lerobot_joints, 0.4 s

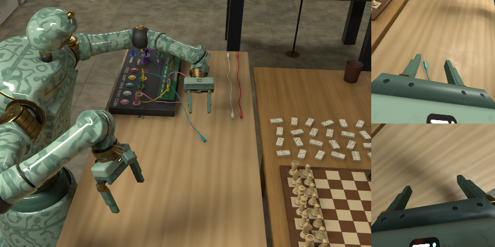R joints 137 82 -90 115 -136 127 -172, 489 -444 992, 32 -13 -94, -38 -92 -1, 110. L joints 104 38 -85 76 146 -69 141, 656 98 883, 8 -77 -64, -99 -10 0, 57. Torso joints 155. Base. Camera 692 -1248 1840, -5 80 -60, 100 7 1
{"right_j1.pos": 137.0, "right_j2.pos": 82.3, "right_j3.pos": -90.3, "right_j4.pos": 114.6, "right_j5.pos": -136.4, "right_j6.pos": 127.4, "right_j7.pos": -172.3, "right_grip.pos": 100, "left_j1.pos": 103.6, "left_j2.pos": 38.3, "left_j3.pos": -85.0, "left_j4.pos": 76.5, "left_j5.pos": 145.6, "left_j6.pos": -68.9, "left_j7.pos": 141.4, "left_grip.pos": 52, "t1.pos": 155.3, "forward.pos": 0.0, "left.pos": 0.0, "turn_left.pos": 0.0}

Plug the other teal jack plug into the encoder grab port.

{"right_j1.pos": 137.0, "right_j2.pos": 82.3, "right_j3.pos": -90.3, "right_j4.pos": 114.6, "right_j5.pos": -136.4, "right_j6.pos": 127.4, "right_j7.pos": -172.3, "right_grip.pos": 100, "left_j1.pos": 90.2, "left_j2.pos": 42.5, "left_j3.pos": -83.0, "left_j4.pos": 84.3, "left_j5.pos": 132.8, "left_j6.pos": -40.5, "left_j7.pos": 136.2, "left_grip.pos": 52, "t1.pos": 155.3, "forward.pos": 0.0, "left.pos": 0.0, "turn_left.pos": 0.0}
